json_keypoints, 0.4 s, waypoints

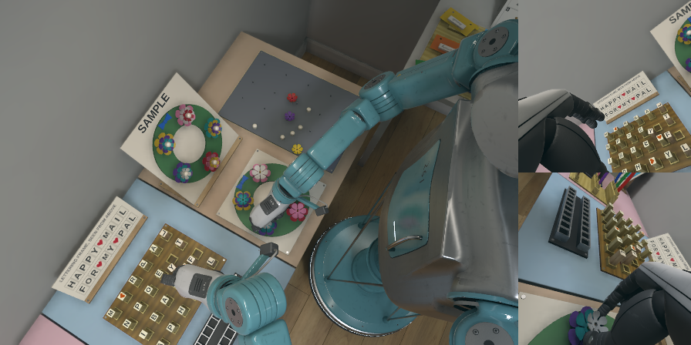R 408 50 45, 0 0 -100, 71 70 0, 11, tips 16 28 124, 16 66 125, 7 43 71. L 473 250 303, 0 0 -100, -100 0 0, 96, tips 15 12 123, 21 -106 124, 4 -106 125. Base. Camera 344 286 1092, 11 -33 -94, -97 -25 -2
{"right": {"points": [407.8, 50.7, 164.8, 396.7, 39.3, 44.8, 419.1, 61.4, 44.7], "thumb": [15.8, 28.1, 124.1], "index": [15.6, 65.9, 125.0], "middle": [6.8, 43.3, 70.5]}, "left": {"points": [473.0, 250.1, 423.2, 414.9, 250.1, 303.2, 530.9, 250.2, 303.1], "thumb": [15.2, 12.0, 123.1], "index": [21.2, -105.7, 124.2], "middle": [4.1, -106.2, 125.3]}, "base": [0.0, 0.0, 0.000]}

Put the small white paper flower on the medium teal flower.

{"right": {"points": [407.8, 50.6, 160.7, 397.7, 40.2, 40.8, 418.2, 60.5, 40.7], "thumb": [16.1, 29.8, 123.8], "index": [15.8, 64.0, 124.6], "middle": [6.7, 43.3, 70.4]}, "left": {"points": [472.8, 249.8, 423.3, 414.7, 249.8, 303.4, 530.7, 249.9, 303.3]}}
